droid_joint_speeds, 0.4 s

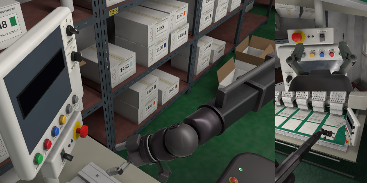R joints -79 136 135 -52 -58 67, 336 814 1046, 75 39 -53, -46 89 0, 69. Torso joints 650. Camera -26 1144 1609, 52 -62 -59, -77 -63 -1

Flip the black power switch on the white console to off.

done
